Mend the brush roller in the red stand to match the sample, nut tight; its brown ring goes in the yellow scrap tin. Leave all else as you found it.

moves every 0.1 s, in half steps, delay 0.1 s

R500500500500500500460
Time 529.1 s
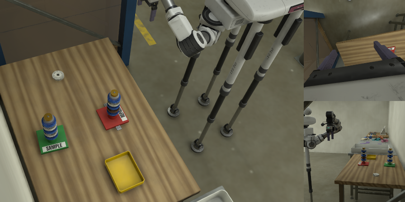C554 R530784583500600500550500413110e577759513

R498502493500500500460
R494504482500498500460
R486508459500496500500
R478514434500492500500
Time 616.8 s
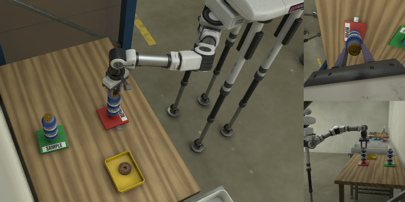C554 R502818483500600500444500417041e590768502

R499500502500424500500
R500500500500458500500
R500500500500490500500
R502500501500528500500
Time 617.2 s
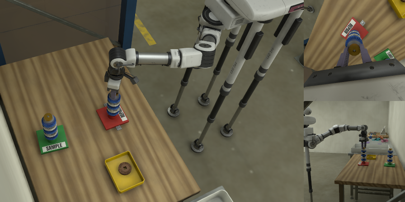C554 R502817483500600500486500401032e590765504

R500500500500558500500
R500500500501590498494
R500500500500612500500
R500500500500624500500
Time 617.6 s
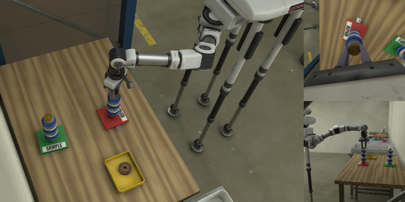C554 R502817483500600500442500419031e590767503

R500500500500626500500
R500500500500626500500
R500500500500624500500
R500500500500624500500
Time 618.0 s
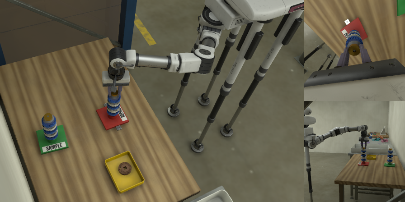C554 R502818483500600500400500494031e590771501

R500500500500626500500
R500500500500626500500
R500498500500626500500
R500498500500624500500
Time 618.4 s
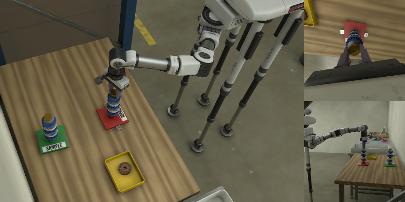C554 R502818483500600500433500574031e590774500

R500498500500624500500
R500498500500626500500
R500498500500626500500
R500498500500626500500
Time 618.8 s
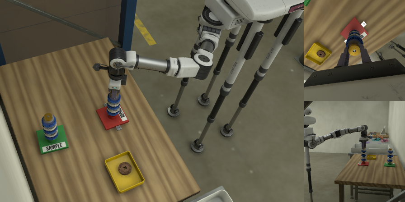C554 R502818483500600500515500599031e589777499

R500498500500626500500
R500498500500626500500
R500498500500624500500
R500498500500624500500e500498500
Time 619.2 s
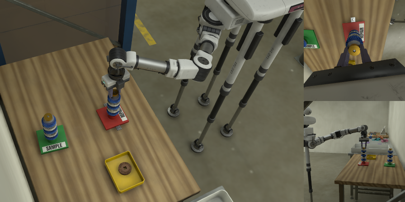C554 R502818483500600500581500559031e589780499

R500498500500626500500
R500498500500626500500e502496501
R500498500500626500500
R500498500500626500500
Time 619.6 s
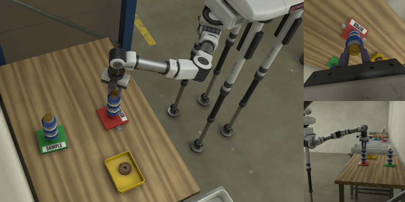C554 R502818483500600500593500464031e589780499

R500498500500622500510
R500498500500604500500
R500498500500578500500
R500498500500544500500
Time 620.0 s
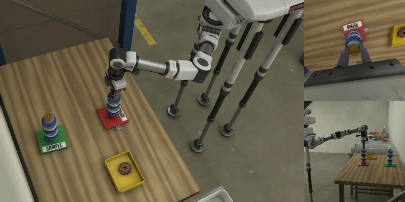C554 R502818483500600500539500408031e589781498

hold
hold
R500500500500500500500
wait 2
R500502500500472500500
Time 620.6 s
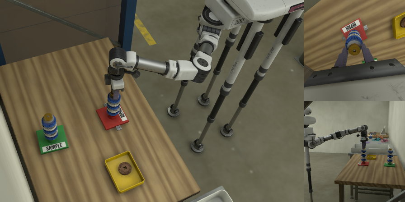C554 R502818483500600500527500404041e588782498

R500502500500440500500
R500500500500408500500
R500500500500388500500
R500500500500378500500
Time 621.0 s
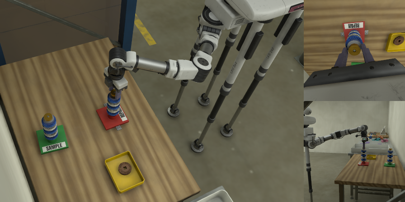C554 R502818484500600500569500427041e589781498

R500500500500376500500
R500500500500374500500
R500500500500374500500
R500500500500374500500
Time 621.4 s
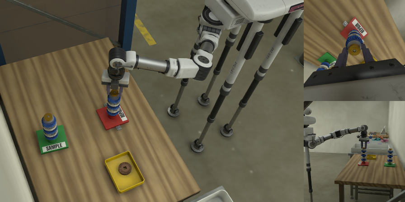C554 R502818483500600500600500507041e589779499

R500500500500376500500
R500500500500376500500
R502500501500374500500
R500500500500374500500
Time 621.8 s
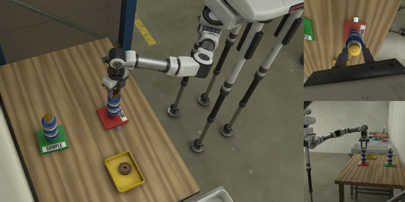C554 R502818483500600500557500582041e589776500

R500500500499376502500
R500500500499376502500
R502500501500374500500
R500500500500374500500
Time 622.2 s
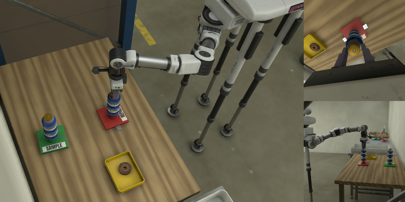C554 R502818484500600500472500596041e590773501

R500500500500374500500
R500500500500376500500
R500498500500376500500
R500500500500374500500e500498500
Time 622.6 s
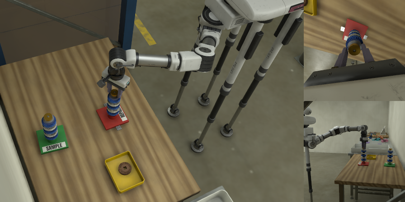C554 R502818484500600500408500538041e590769502

R499500502500374500500
R500502500500376500500e499498502
R500500500500376500500e498504499
R500500500500374500500e500506497
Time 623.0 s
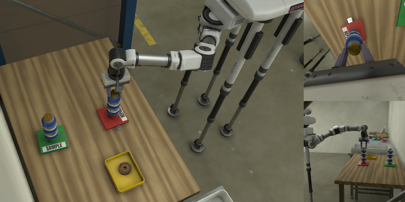C554 R502818484500600500412500452041e590767503

R500500500500378500486
R500500500500396500500
R500500500500420500500
R500500500500456500500
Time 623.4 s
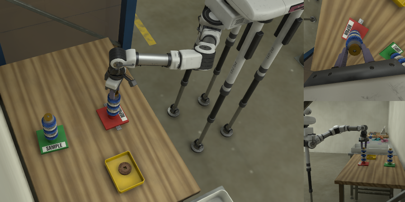C554 R502818484500600500473500404041e590767503

R500500500500490500500
R502500501500528500500
R502500501500558500500
R502500501500590500492
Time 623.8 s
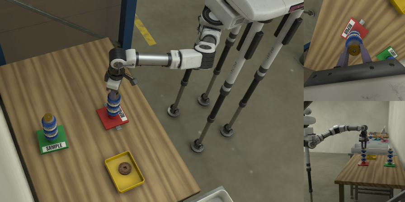C554 R502818483499600500473500404033e590766503

R502498501500612500500
R500498500500624500500
R500498500500628500500
R500498500500628500500
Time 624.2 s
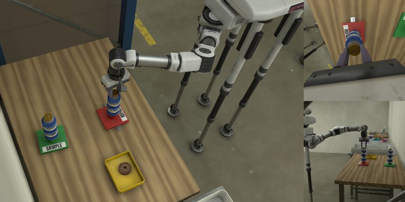C554 R502818483500600500413500451033e590769502

R500498500500626500500
R500498500500624500500
R500498500500624500500
R500498500500626500500
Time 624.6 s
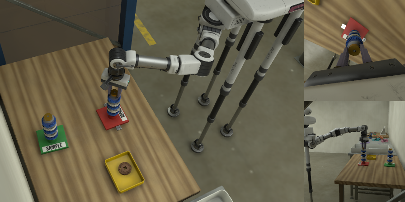C554 R502818483500600500407500538033e590773500

R500498500500626500500
R500498500500626500500
R500498500500624500500
R500498500500624500500
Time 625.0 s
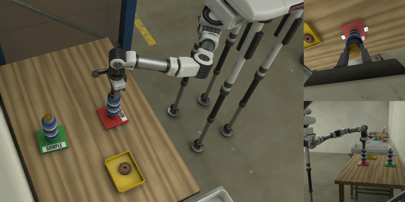C554 R502818483500600500472500596033e590776499

R500498500500626500500
R500498500500626500500
R500498500500626500500
R500498500500626500500
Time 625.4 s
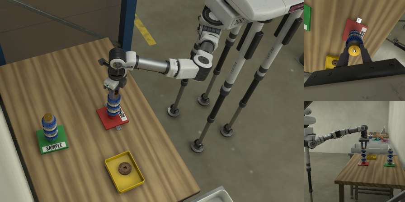C554 R502818483500600500557500582033e589779499

R500498500500626500500
R499498502500624500500e503492502
R500498500500624500500
R500498500500626500500
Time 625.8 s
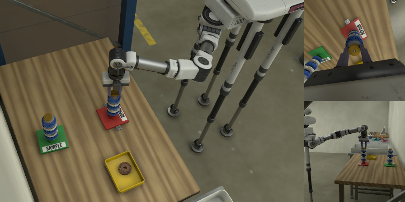C554 R502818483500600500600500508033e589780499

R500498500500626500500
R500498500500626500500
R500498500500622500510
R500498500500604500508
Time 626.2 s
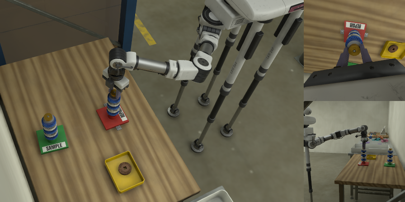C554 R502818483500600500568500427033e589781498

R500498500500578500500
R500498500500544500500
R500498500500518500500
hold
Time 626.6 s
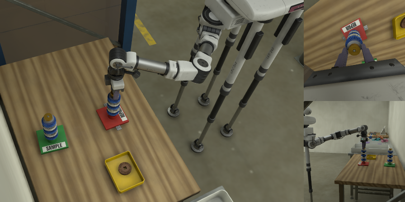C554 R502818483500600500527500404041e588782498

hold
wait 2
R502500501500470500500
R502500501500438500500
R500500500500408500500
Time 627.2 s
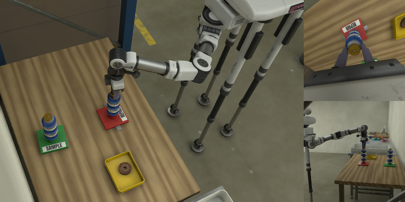C554 R502818484500600500533500406041e589782498

R498500499500388500500
R500500500500378500500
R500500500500376500500
R500500500500374500500
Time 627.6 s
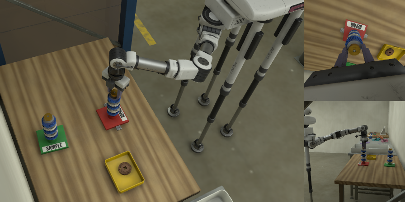C554 R502818483500600500583500444041e589780499

R500500500500374500500
R500500500500374500500
R500500500502376501500
R500500500500376500500
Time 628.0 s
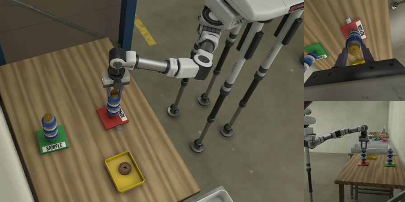C554 R502818484500600500592500540041e589778499

R500500500500374500500
R499500502500374500500
R500502500500374500500
R500500500500376500500
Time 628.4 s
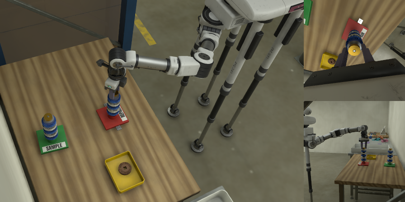C554 R502818484500600500526500596041e590775500

R500500500500376500500
R502500501500374500500
R500500500500374500500
R500500500500376500500
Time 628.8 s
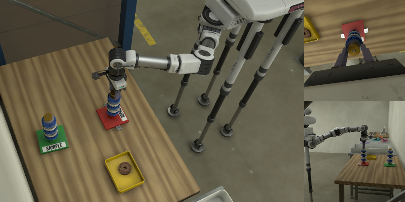C554 R502818484500600500441500581041e590771501

R500500500500376500500
R500500500500374500500e502488504
R500500500500374500500e500500500
R500500500500374500500
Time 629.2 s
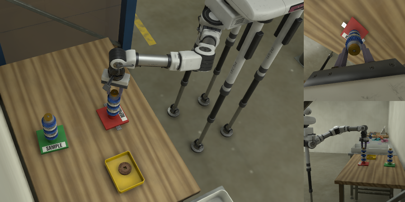C554 R502818484500600500400500505041e590768502

R500500500500376500500e498502499
R500498500498376499500e498504499
R500500500501378498486
R500500500500396500500
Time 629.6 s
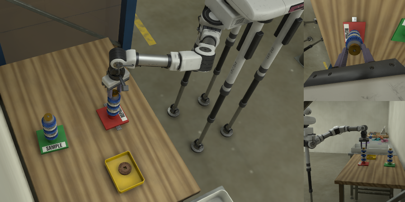C554 R502818484500600500433500426041e590768502

R500500500500420500500
R500500500500456500500
R500500500500488500500
R502500501500526500500
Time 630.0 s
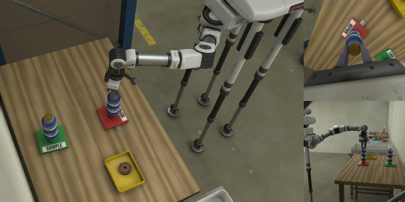C554 R502818483500600500485500401033e590766503

R502500501500558500500
R502500501500590500492
R502500501500614500500
R502500501500626500500
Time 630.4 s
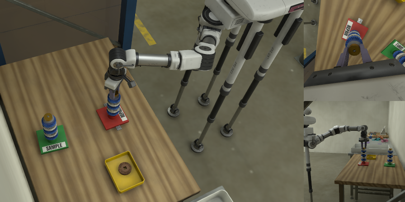C554 R502818483500600500452500413033e590768502

R502500501500628500500
R502500501500626500500
R502500501500626500500
R502500501500628500500
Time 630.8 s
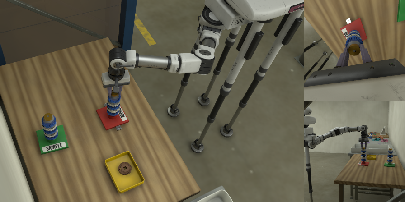C554 R502818483500600500402500482033e590772501

R500498500500628500500
R500498500500628500500
R500498500500626500500
R500498500500626500500
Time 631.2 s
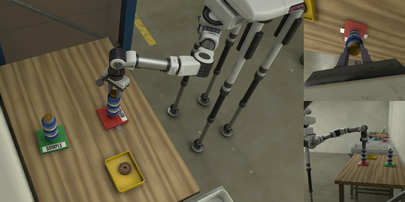C554 R502818483500600500425500566033e590775500

R500498500500626500500
R500498500500626500500
R500498500500624500500
R500498500500624500500
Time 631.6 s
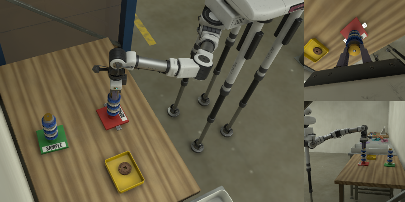C554 R502818483500600500505500600033e589778499

R500498500500626500500
R499498502500626500500
R499498502500626500500
R502498501500626500500e502492501
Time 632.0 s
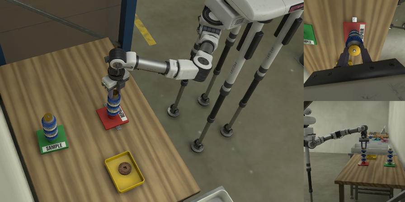C554 R502818483500600500581500559033e589780499

R502498501500626500500
R502498501500626500500
R500498500500624500500
R500498500500624500500
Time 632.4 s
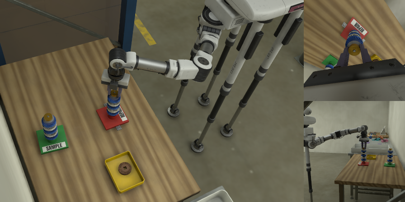C554 R502818483500600500597500474033e589780498

R502498501500622500510
R502498501500604500508
R502498501500580500500
R502498501500546500500
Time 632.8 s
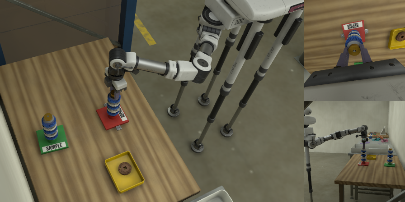C554 R502818483500600500552500415033e589782498

hold
hold
hold
hold
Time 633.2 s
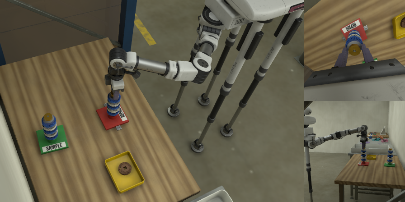C554 R503818484500600500527500404041e589782498

hold
R498500499500476500500
R498500499500450500500
R499500502500420500500
R500500500500398500500
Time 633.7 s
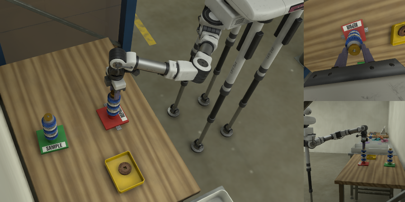C554 R502818484500600500549500413041e588782498

R500500500500386500500
R500500500500384500500
R500500500500384500500
R500500500500384500500
